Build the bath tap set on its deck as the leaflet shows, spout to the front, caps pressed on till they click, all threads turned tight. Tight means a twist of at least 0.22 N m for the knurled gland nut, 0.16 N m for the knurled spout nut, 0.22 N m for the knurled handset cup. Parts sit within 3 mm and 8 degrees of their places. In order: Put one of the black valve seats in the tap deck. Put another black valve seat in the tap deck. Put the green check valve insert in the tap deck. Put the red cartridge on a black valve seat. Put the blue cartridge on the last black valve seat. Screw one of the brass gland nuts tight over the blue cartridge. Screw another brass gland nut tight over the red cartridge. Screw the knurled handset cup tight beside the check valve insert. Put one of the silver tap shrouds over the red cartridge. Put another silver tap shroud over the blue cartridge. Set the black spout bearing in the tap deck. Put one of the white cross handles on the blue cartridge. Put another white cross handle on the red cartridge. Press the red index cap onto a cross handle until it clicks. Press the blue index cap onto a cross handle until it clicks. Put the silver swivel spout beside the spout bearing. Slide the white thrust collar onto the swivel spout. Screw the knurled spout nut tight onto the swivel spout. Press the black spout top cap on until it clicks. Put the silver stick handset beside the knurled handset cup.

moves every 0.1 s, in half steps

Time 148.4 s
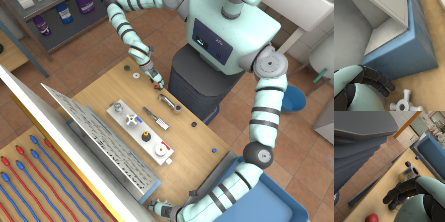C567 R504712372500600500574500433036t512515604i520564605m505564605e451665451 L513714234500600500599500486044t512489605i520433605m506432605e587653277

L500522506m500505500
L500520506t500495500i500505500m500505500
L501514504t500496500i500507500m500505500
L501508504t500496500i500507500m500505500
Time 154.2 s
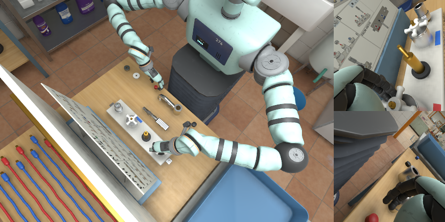C567 R504712372500600500574500433036t512515604i520564605m505564605e451665451 L510699289501600504600499507021t512480604i520448606m506445605e602637274

L500508503
L500502503
hold
hold
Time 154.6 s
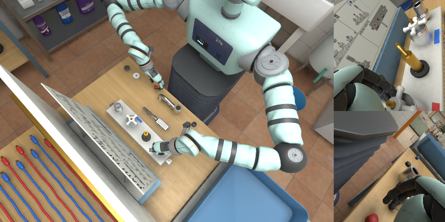C567 R504712372500600500574500433036t512515604i520564605m505564605e451665451 L510700289501600504600499507021t512480604i520448606m506445605e602638274

R500510503t500505500i500496500m500495500 L500498503500498500500t502489497i499506498m499505498
R499522504 Lt499500500i500501500m500501500
R499524504i500496500 Lt500501500i500499500m500499500
R500522503t500504500i500496500m500495500 Lt500501500i500498500m500498500
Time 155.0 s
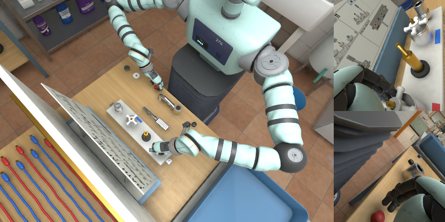C567 R504717372501600500574500433028t513519604i520560605m505559605e452667452 L510700289501600504600499508024t512482605i520446606m506444606e602638274

R500516503t500504500 L500498503500502500500t500501500i500498500m500498500
R500510503t500504500i500496500m500496500 L500494503t500502500i500497500m500497500
Rt500504500i500496500m500495500 L500480503t501507500i500488499m500491500
Rt500504500 L504462504t501509500i500483498m499486499
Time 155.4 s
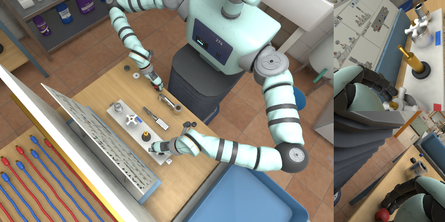C567 R504719372501600500574500433018t513523604i520555605m505554605e453669452 L510697289501600504600499507034t512486605i520439606m506438606e602637274

Rt500504500i500496500m500495500 L518444504t501506500i500487499m499490500
Rt500504500i500496500m500495500 L538436501499498501500i500495500m500496500
Rt500504500m500495500 L566450498497494500500i500501500
Rt500499500i500496500m500501500 L589470498499492499500i500502500m500501500
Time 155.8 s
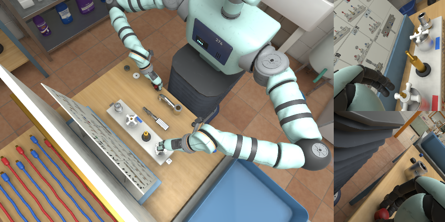C567 R504718372501600500574500433013t513525605i520552605m505550606e453669452 L521686288500600503599500510046t513490605i520431605m506431605e612629275

Rt500505499i500499500m500498499 L599482497499492499500t500499500
Rt501513496i499496499m500495497 L600488495497490500500
Rt502519494i499495498m499492497 L600492495497490500500
R497496503t501514495m499493497 L598496498499490499500
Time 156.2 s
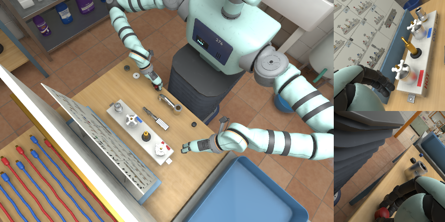C567 R504718372501600500574500433010t513528604i520552605m505550605e453668452 L543684286499600501598501518045t513490605i520431605m505432605e634621283

R499480501t501513496i499493497 L586498498499492499500
R500460497t501512496m500493497 L574498497499496499500
R503442475500504500500 L552500498500498497500
R504430450500510500500 L533500501500498497500
